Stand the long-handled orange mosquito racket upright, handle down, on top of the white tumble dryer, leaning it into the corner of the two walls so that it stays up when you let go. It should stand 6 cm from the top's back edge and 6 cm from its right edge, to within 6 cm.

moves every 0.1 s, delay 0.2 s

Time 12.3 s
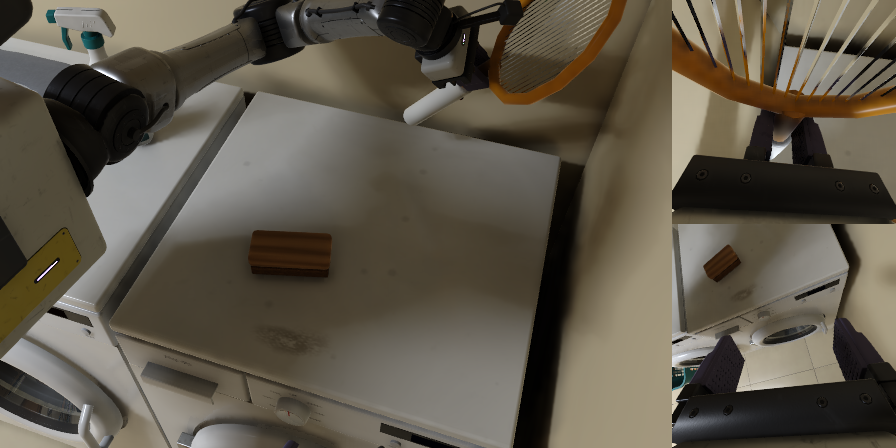C550 R501652299525563573588516456094e424662237 L556656451565573522488539409021e472661489

L526499507491487489500
L525500505492488490500
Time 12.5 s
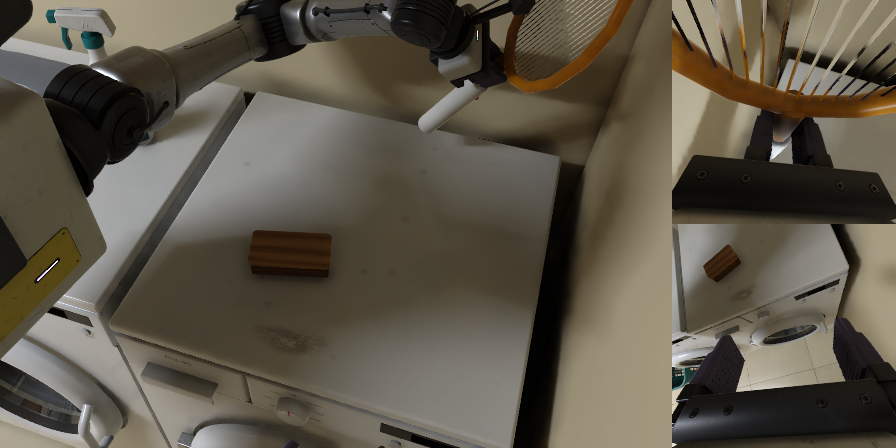C550 R501652299525563573588516456094e424663237 L562656453568569524500533406021e473659489

L525500504492488490500
L522501503493489491500
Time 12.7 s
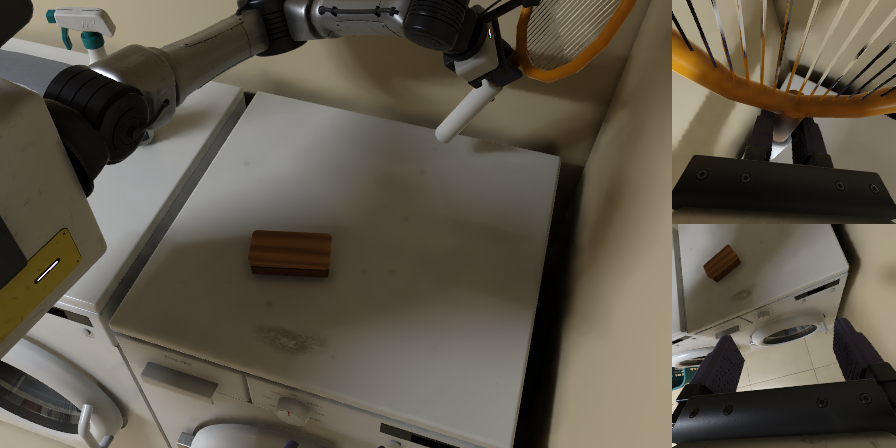C550 R501652299525563573588516456094e424663237 L568656455571566527511527404021e474655489

L519500503494490492500
L518501503494489492500
